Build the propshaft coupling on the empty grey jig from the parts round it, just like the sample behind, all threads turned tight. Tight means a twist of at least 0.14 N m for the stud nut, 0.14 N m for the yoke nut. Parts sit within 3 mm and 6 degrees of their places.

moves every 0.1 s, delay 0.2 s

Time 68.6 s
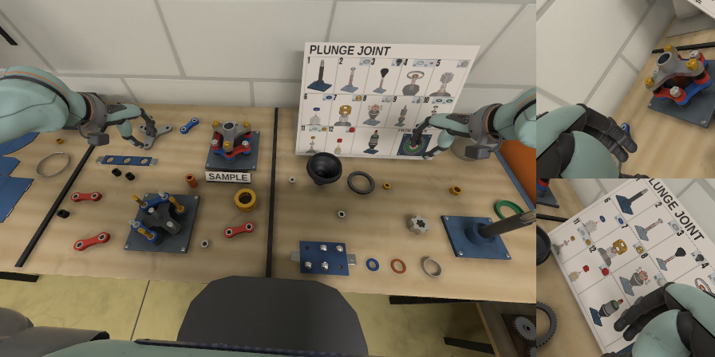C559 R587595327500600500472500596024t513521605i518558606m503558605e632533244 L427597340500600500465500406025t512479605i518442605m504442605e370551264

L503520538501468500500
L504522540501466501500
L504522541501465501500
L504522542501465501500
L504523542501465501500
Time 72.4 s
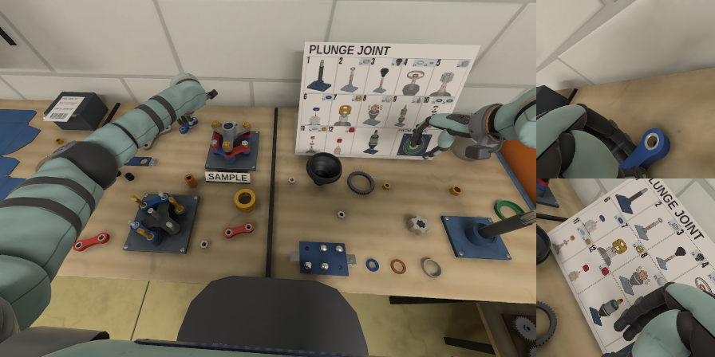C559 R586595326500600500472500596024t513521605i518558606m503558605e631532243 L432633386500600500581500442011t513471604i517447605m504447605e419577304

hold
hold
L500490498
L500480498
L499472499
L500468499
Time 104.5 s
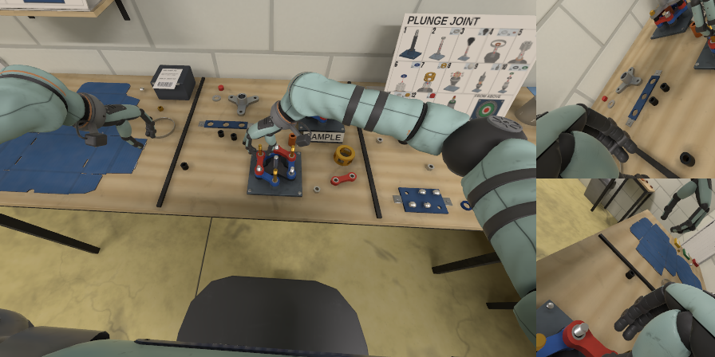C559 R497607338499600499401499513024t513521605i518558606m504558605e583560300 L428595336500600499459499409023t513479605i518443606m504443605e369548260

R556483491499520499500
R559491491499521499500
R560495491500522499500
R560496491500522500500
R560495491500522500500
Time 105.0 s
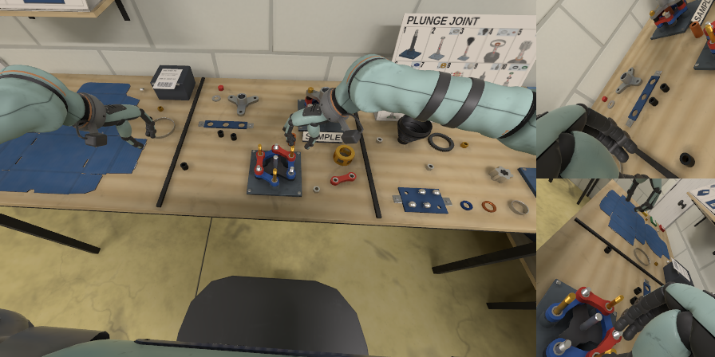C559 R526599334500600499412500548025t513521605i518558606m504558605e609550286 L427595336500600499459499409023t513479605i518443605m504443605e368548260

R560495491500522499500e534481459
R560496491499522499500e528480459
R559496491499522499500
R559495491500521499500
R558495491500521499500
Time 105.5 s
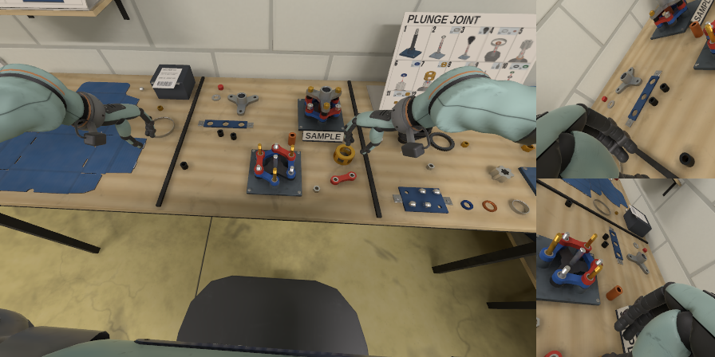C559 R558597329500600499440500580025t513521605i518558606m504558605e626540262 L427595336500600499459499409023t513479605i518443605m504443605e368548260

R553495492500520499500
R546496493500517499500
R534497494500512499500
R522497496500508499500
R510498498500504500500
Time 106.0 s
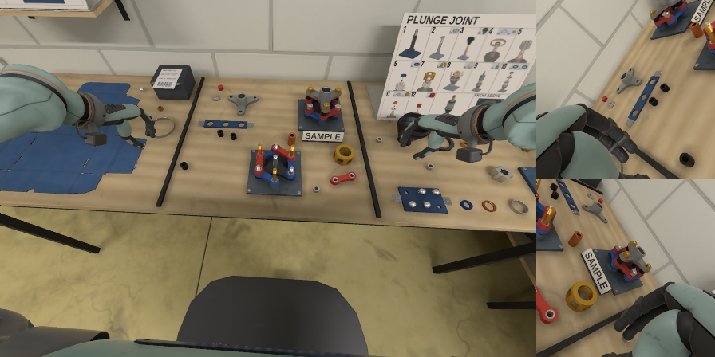C559 R584595325500600500469500595025t513521605i518558606m504558605e631532244 L427595337500600499459499409023t513479605i518443606m504443605e368548261

hold
hold
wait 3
R499498499 L499499499
hold
hold
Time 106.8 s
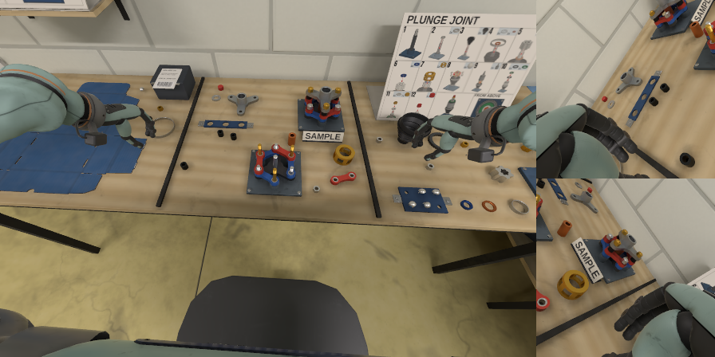C559 R587595325500600500473500596025t513521605i518558606m504558605e632531242 L427595337500600499459499409023t513479605i518443605m504443605e368548260

hold
R500499499 B500498500
B500491500
B500481500
B500471500
L506496498 B500461500
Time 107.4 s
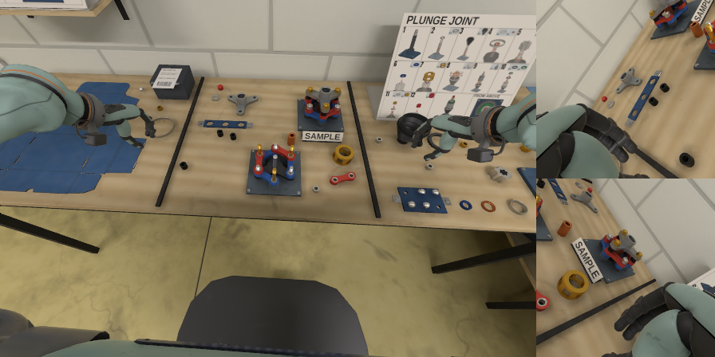C559 R587595325501600500473501596025t513521605i518558606m504558605e635531242 L428596337500600499459500409023t513479605i518443605m504443605e372548260

B500453499
B500447499
B500441500
B500436500
B500434499
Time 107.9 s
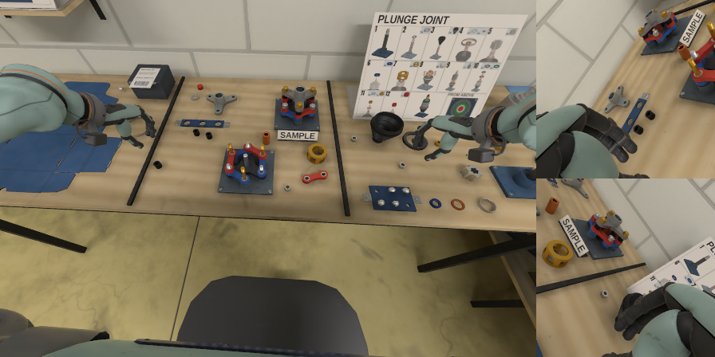C559 R587595325500600500473500596025t513521605i518558606m504558605e635531242 L427595336500600499459499409023t513479605i518443605m504443605e372548260

B500433499
B500433500
B500434500
B500438499
B500443499
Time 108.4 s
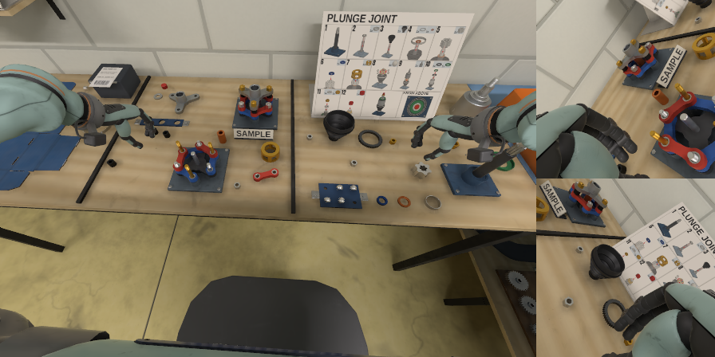C559 R587595325500600500473500596025t513521605i518558606m504558605e635531242 L427595336500600499459499409023t513479605i518443605m504443605e371548260

B500450500
B500457500
B500465500
B500475500
B500485500
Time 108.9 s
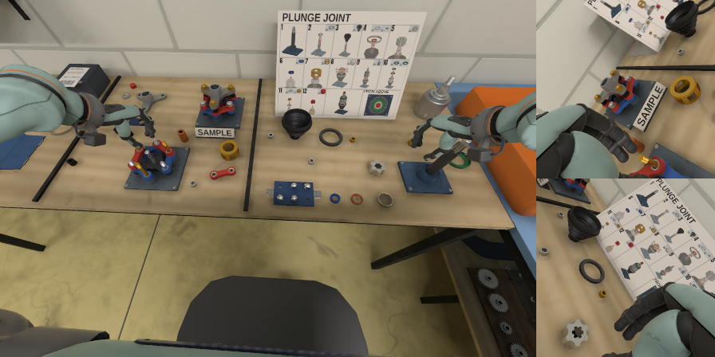C559 R586595325500600500473500596025t513521605i518558606m504558605e632531243 L427595336499600499459499409023t513479605i518443605m504443605e369548260

hold
hold
hold
hold
hold
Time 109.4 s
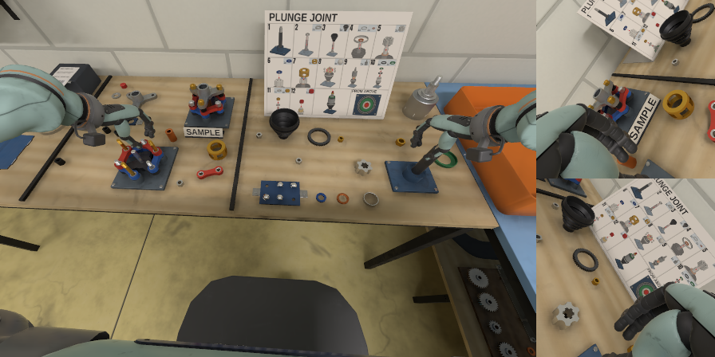C559 R586595325500600500472500596025t513521605i518558606m504558605e631531243 L427595336500600499459499409023t513479605i518443605m504443605e368548260

L503499499500499500500
L509506499500495500500t500502500i500498500m500498500
L516514499500489500500
L525523502500483500500
L533531504500477500500
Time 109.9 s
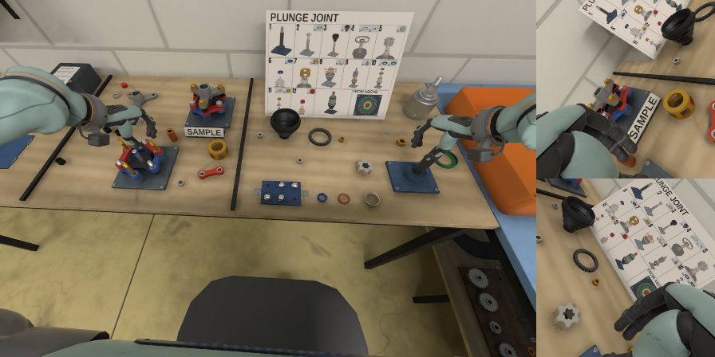C559 R587595325500600500473500596025t513521605i518558606m504558605e631531243 L430597337500600499464499407025t513480605i518442606m504442605e369552263

L541535505501473500500
L544536504501472501500
L541534498501474501500
L533531493501478500500
L520525494501486500500
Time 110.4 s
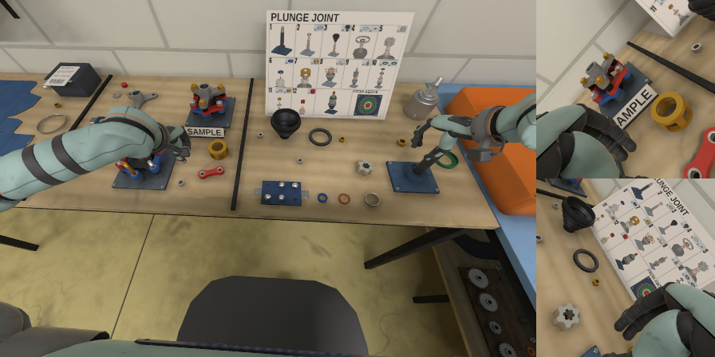C559 R587595325500600500473500596025t513521605i518558606m504558605e631531242 L449616338500600499509499400027t513481605i518441606m504441605e387577282

L508518497501494500500
L502509498
hold
L499499499
hold
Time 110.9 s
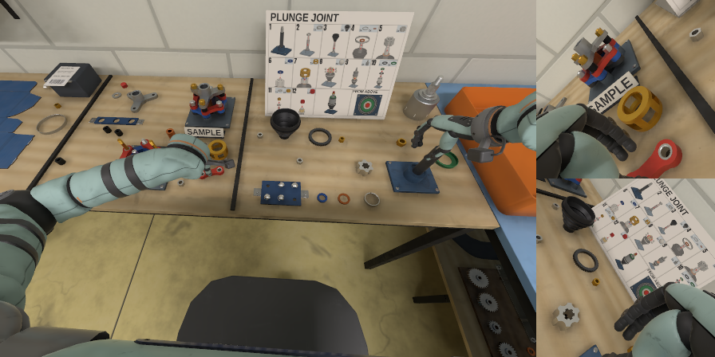C559 R587595325500600500473500596025t513521605i518558606m504558605e631531242 L457626337499600500526501403027t513481605i518441606m504441605e394585284

L499500499
L498506500
L498511500499500499500
L498512500
L498511500
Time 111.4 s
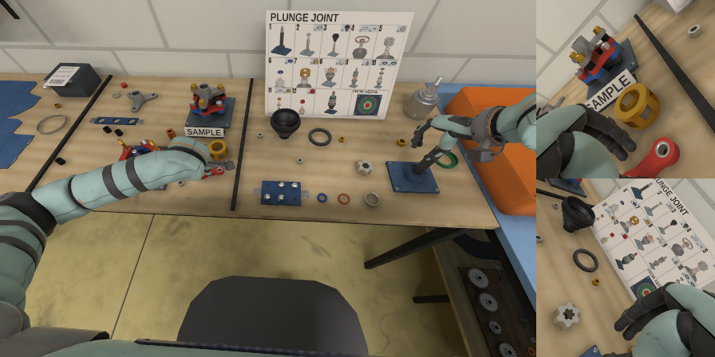C559 R587595325500600500473500596025t513521605i518558606m504558605e631531242 L457629337500600500526500403027t513481605i518441606m504441605e394586283

L499506499
hold
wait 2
Lt500494500i500506500m500505500
hold
Lt500494500i500506500m500505500
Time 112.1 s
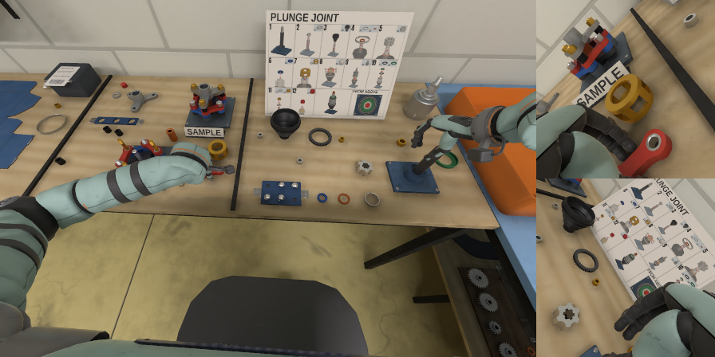C559 R587595325500600500473500596025t513521605i518558606m504558605e631531242 L456633337500600499526499403027t513481605i518441606m504441605e394587282

Lt500495500i500506500m500505500
Lt500495500i500506500m500505500
Lt500495500i500501500m500505500
Lt500497499i500503499m500501500
Lt501493498i500506498m500501499
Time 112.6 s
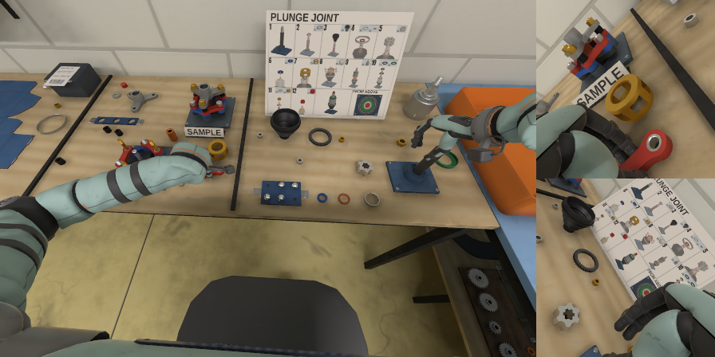C559 R587595325500600500473500596025t513521605i518558606m504558605e631531242 L456632337500600500526499403013t513474605i518449606m504448606e394587282

Lt501489496i500509497m500503498
Lt501488496
Lt501487496i499509497m500504498
hold
hold
L499487499
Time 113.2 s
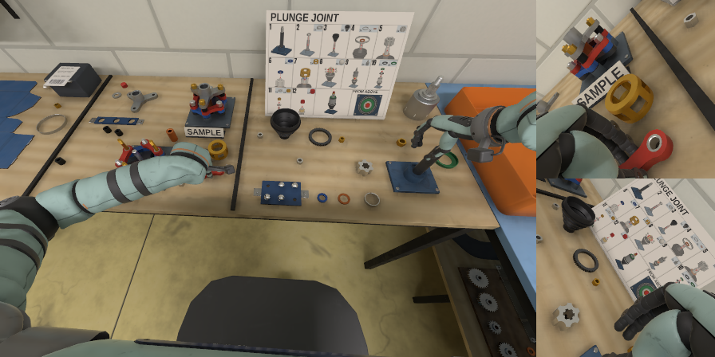C559 R587595325500600500473500596025t513521605i518558606m504558605e631531242 L456633337500600499526499403011t513473605i518449606m504449605e394587282

L496476499
L486469500500498500500
L474465501500496500500
L461467501500495500500
L452471501500494500500
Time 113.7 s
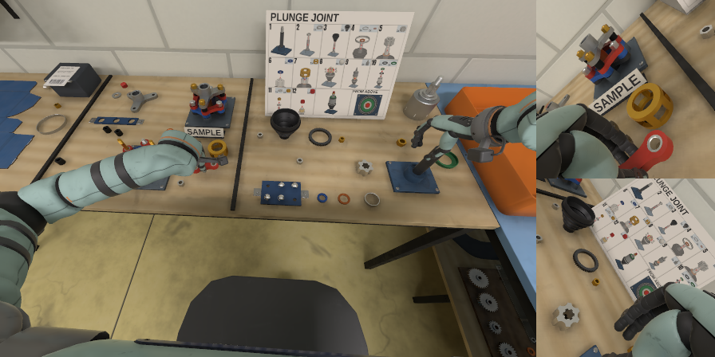C559 R587595325500600500473500596025t513521605i518558606m504558605e631531242 L450621337501600500529499404011t513473605i518449606m504449605e389581282

L445473498500493500500
L443474495500493500500
L446478491500494501500
L453483489500494501500
L467492491
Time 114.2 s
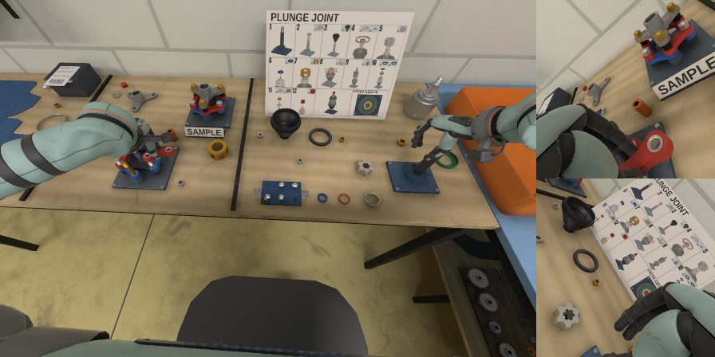C559 R587595325500600500473500596025t513521605i518558606m504558605e632531242 L422607336501600500540499408011t513473605i518449606m504449605e372561267

L481499493500497500500
L491501496
L497500498500499501500
hold
hold
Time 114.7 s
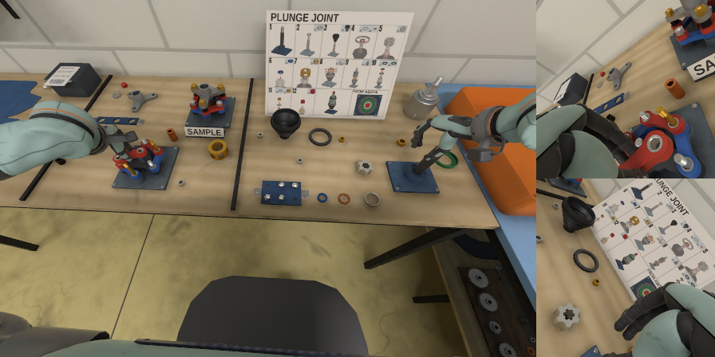C559 R587595325500600500473500596025t513521605i518558606m504558605e632531242 L412606334500600500544500410011t512473605i518449606m504449605e368554260

L500500499500499500500
L500504499500497499500
L500509499
L500513499
L500515499
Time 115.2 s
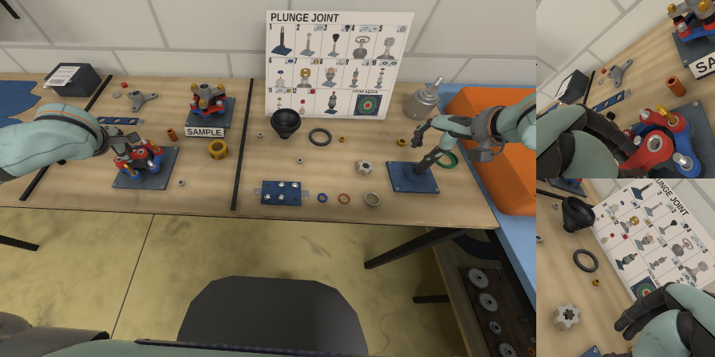C559 R587595325500600500473500596025t513521605i518558606m504558605e632531242 L412609334501600500547499412011t512473605i518449606m504449605e369556261

L500515499
L500515499
L500515499
L500514499
L500512499
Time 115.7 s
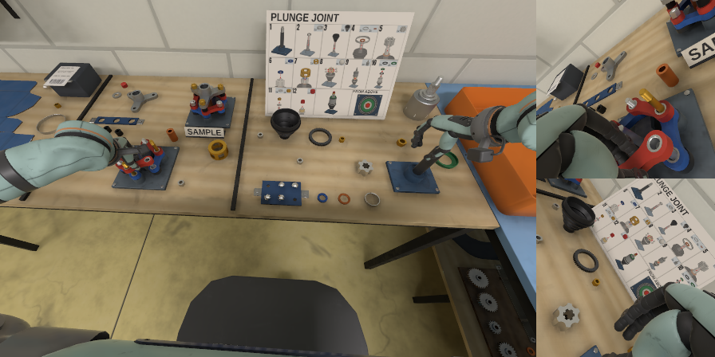C559 R587595325500600500473500596025t513521605i518558606m504558605e632531242 L412618334501600500547499412011t512473605i518449606m504449605e370562260

L500507499
L500501499501500500500
hold
hold
Lt501491497i500507498m500503499
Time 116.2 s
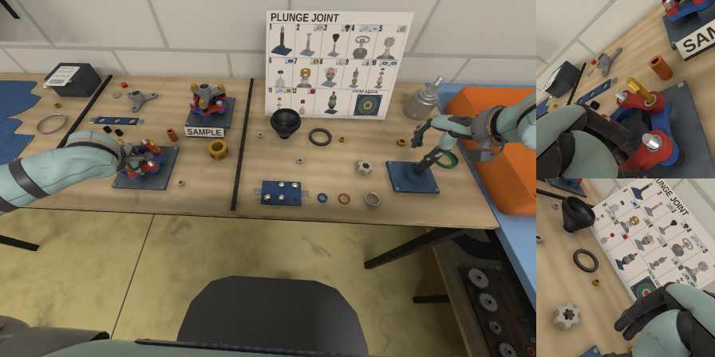C559 R587595325500600500473500596025t513521605i518558606m504558605e632531242 L412622334501600500547500412011t512473605i518449606m504449605e370565260

Lt500497499i500502499m500501499
L500498499t500501500i500499500m500499500
Lt500501500i500498500m500498500
Lt500502500i500498500m500498500
Lt500502500i500498500m500497500
Lt500505500i500494500m500495500
Lt500504500i500495500m500497500
Lm500498500
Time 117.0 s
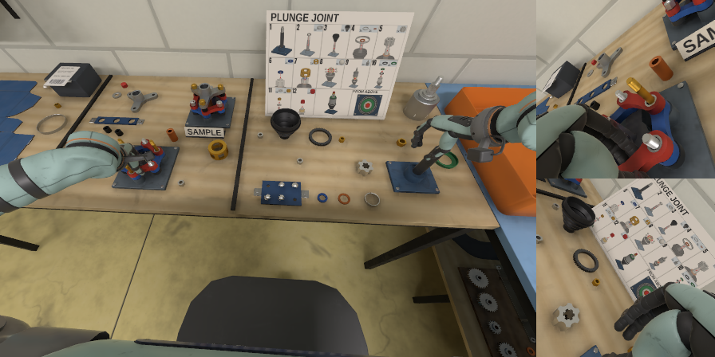C559 R587595325500600500473500596025t513521605i518558606m504558605e632531242 L412621334501600500547500412018t512476605i518446606m504445605e370565260

Lt501500500
hold
hold
L500487500t500503500i500497500m500497500
L500476504500501500500t500505500i500496500m500495500
L503467515500504500500
